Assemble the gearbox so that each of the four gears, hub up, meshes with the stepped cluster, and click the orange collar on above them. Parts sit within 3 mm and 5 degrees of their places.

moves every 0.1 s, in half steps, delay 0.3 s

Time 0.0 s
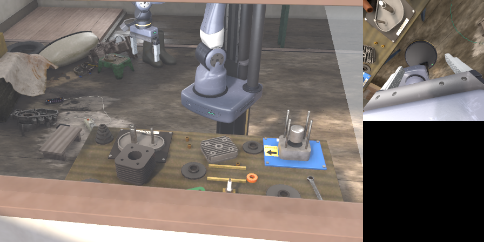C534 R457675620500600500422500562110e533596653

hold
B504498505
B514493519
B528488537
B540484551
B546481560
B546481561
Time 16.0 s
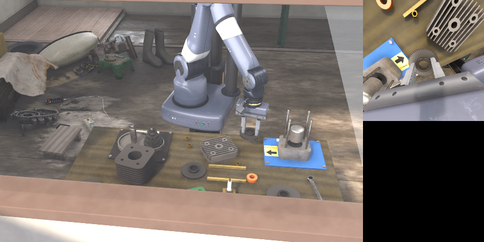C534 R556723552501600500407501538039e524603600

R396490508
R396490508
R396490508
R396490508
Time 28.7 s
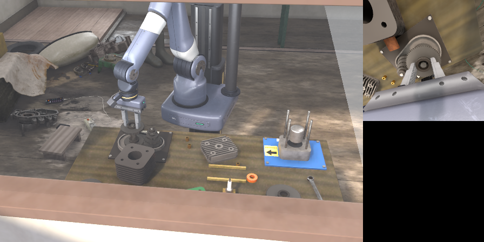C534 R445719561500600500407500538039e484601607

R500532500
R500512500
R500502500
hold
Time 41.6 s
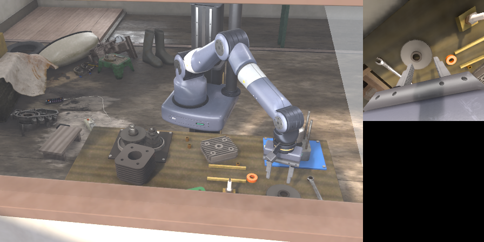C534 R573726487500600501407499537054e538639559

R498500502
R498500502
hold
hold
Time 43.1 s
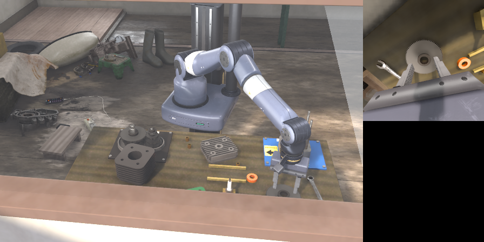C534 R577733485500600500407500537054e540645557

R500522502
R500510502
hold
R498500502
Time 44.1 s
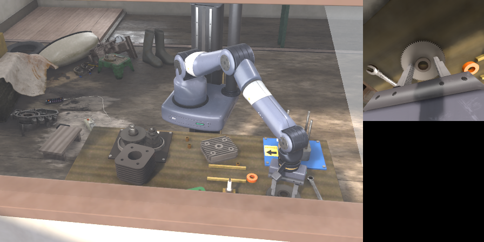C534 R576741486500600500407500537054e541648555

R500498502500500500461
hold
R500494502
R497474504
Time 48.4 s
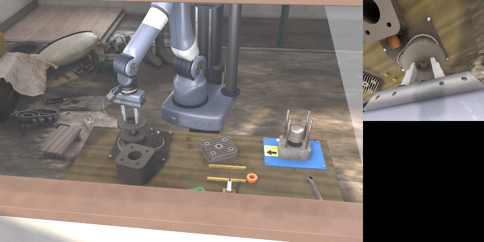C534 R445714561500600500407500538038e487599610

R500522502
R500520502
R500512502
hold
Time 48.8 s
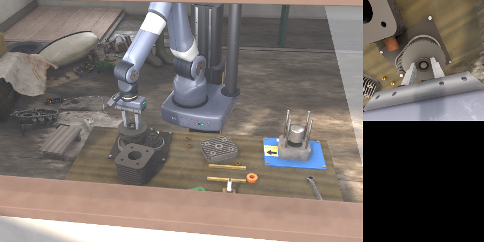C534 R445721561500600500407500538038e484601606

hold
R500502502502500500513
hold
hold
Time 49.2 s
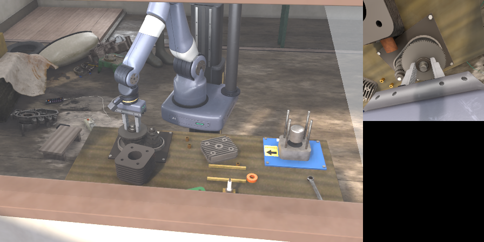C534 R445724561500600499407500538038e482602604

hold
R502492500
R502470500
R511446496
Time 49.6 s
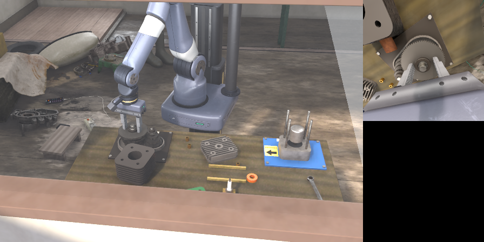C534 R445724561500600500407500538051e482602604

R528430488500502500500
R550442477500504500500
R574474467500506500500
R587500459500506500500
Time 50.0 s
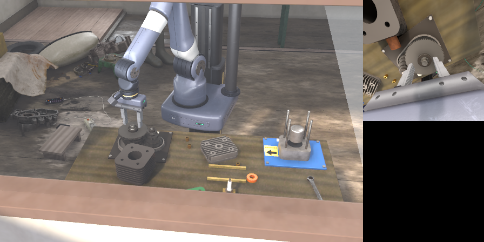C534 R447716560500600500407500538052e486600608

R592510455500506500500
R594514456498506498500
R594514458498506498500
R592512457500506498500
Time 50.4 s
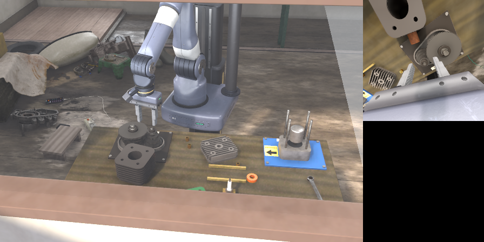C534 R463710552499600500409499542052e493598611

R592512455500506500500
R592512455498506500500
R592512455498506498500
R592512455498506498500
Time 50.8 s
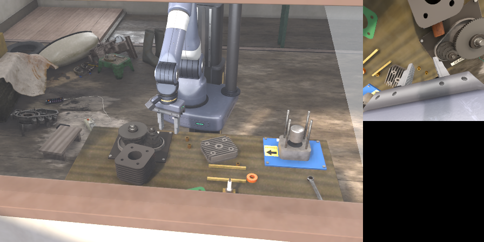C534 R484713542499600501411499546052e497599606

R592512455498506498500
R592512455500506498500
R592514455500506500500
R592512455498506500500
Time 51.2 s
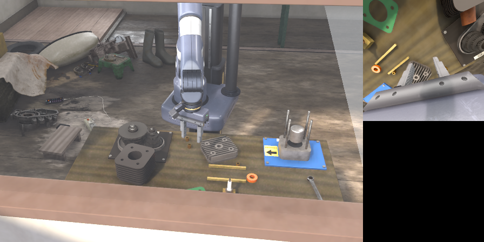C534 R504716532499600500413499550052e503601598

R592512457498506498500
R592512455498506498500
R592512455500506498500
R589520459500506500500
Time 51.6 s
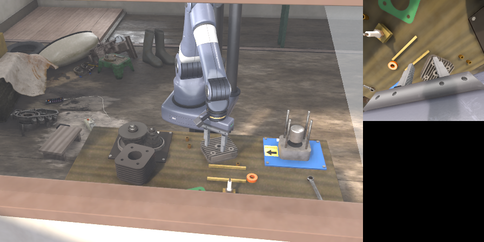C534 R525719522499600500416499554052e511606588

R587532459498506500500
R570544466498506498500
R546554479
R522546489
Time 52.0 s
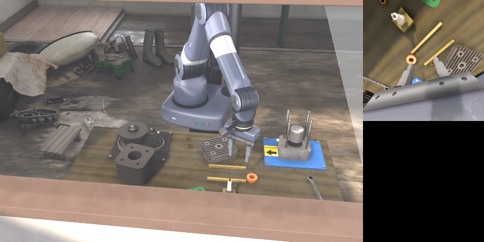C534 R545723513499600500418499558052e521613579

R509524497
R500510500
hold
R498500502
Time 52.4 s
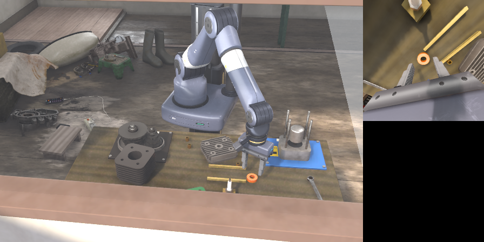C534 R554733508500600500420500560052e528621571

hold
hold
R499520504
R499538504
R497536504
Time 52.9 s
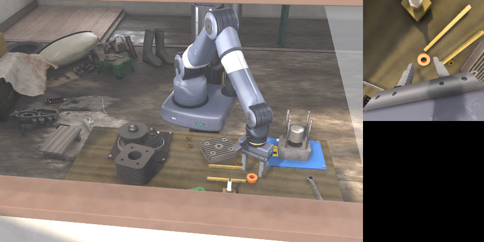C534 R554734508500600500420500559052e528622570

R498522502
R498512502
R500502502
hold
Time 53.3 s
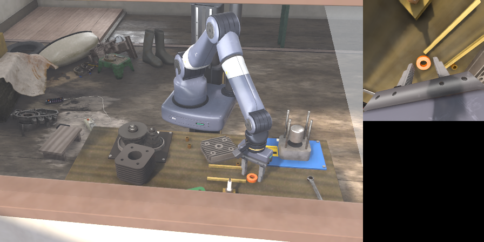C534 R554740508500600500420500559052e529625568

hold
R498498502500500500460
R498498502500500500460
R500498502500500500460
R500498502500500500460
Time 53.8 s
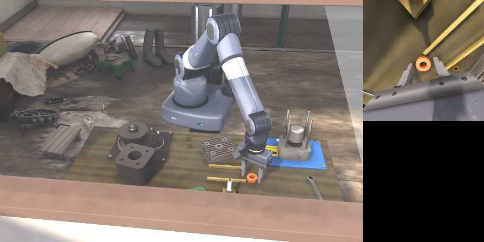C534 R554742509500600500420500559052e530625567

hold
hold
R498494502
R498476502
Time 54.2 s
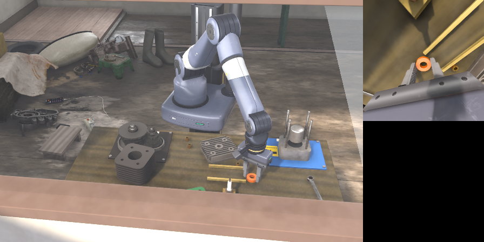C534 R554742509500600500420500559037e530625567

R493454503
R482430509
R467418519
R443426530500498500500
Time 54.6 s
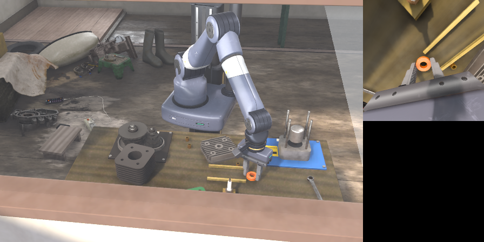C534 R554738509500600500420500559037e529624568

R424444537500494500500
R415466542500492500500
R408480547502494502500
R406490546502494502500
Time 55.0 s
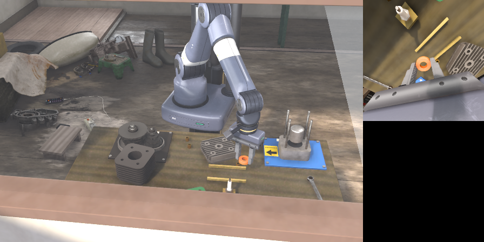C534 R544723513500600500419500558037e523615577

R406492546500494500500
R406492546500494500500
R406492546500494500500
R406492544500494502500
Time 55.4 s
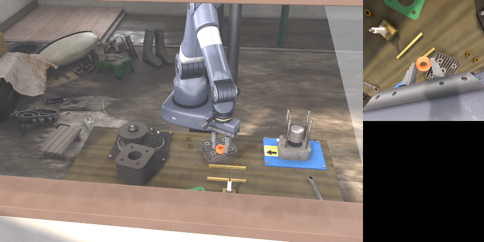C534 R525719523500600500416500554037e513607587

R406492546502494502500
R406492546502494500500
R406492546500494500500
R406492544500494502500
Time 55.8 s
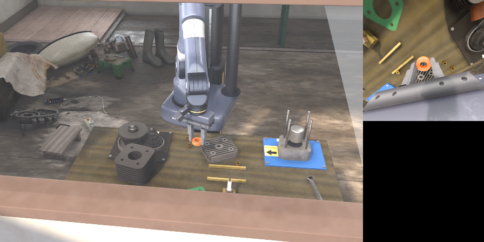C534 R504717533500600500413500550037e504602595

R406492544500494502500
R406492544500494502500
R404492546502494502500
R406492546502494500500
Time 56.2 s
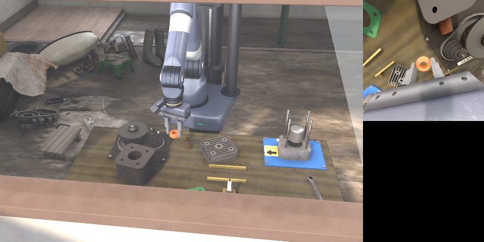C534 R484716543500600500411501546037e498600603

R406494544502494500500
R408494543500494502500
R413498539500496502500
R430502532500496500500
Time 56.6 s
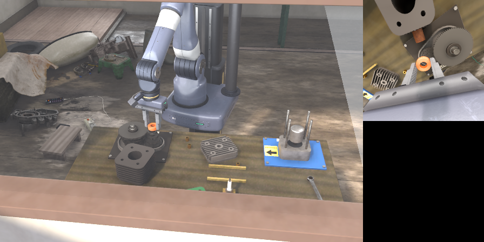C534 R463714553501600500409501542037e493599609

R452506521502496500500
R476504509
hold
R500500500
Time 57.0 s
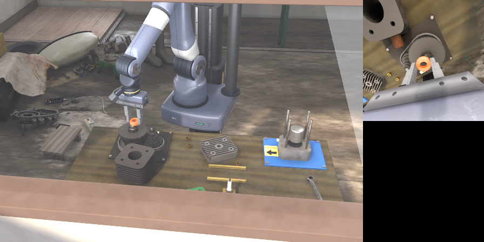C534 R446714561501600500408501539037e488599610

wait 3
R502500500
hold
R500500500
R500500500
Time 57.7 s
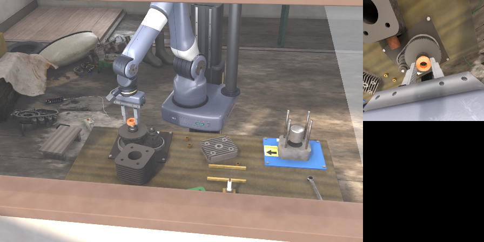C534 R445715561500600500408500538037e486599609

hold
R500500500
R500504500
R500512500
R500518500
R500520500
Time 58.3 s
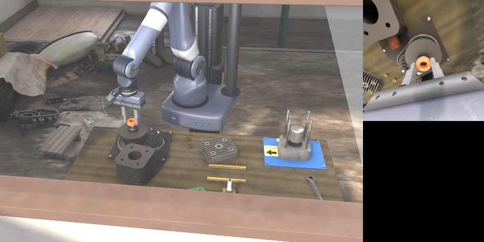C534 R445715561500600500408500538037e486600609

R500518500
R500516500
R500516502
R500518500
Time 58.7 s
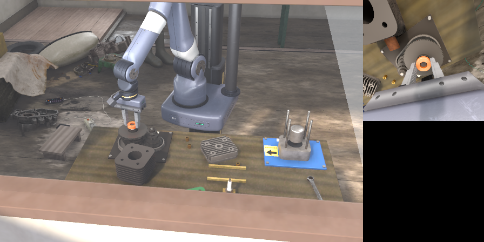C534 R445719561500600500408500538037e485600607

R500526500
R500532500
R500532502
R500526502500500500500
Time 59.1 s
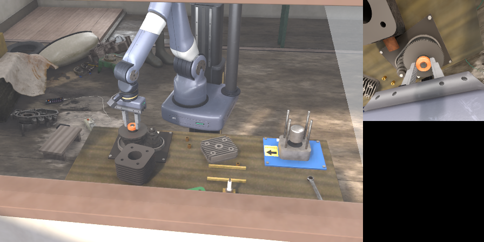C534 R445720561500600500408500538037e484601606

R500526502
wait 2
R500514502
R500504502
R500498502
R500494502
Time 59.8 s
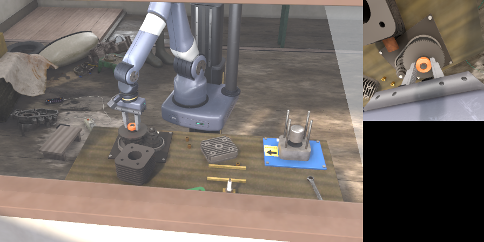C534 R445721561500600500408500538037e483601605

hold
R500492502
hold
hold
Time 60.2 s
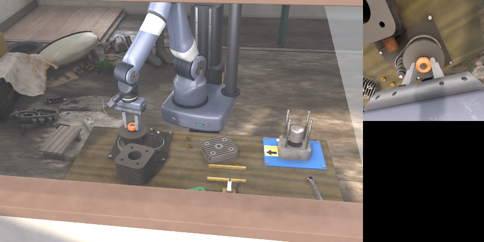C534 R445721561500600500408500538037e484601606

R500492502500500500515
hold
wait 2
R500492500500500500528
R500472500
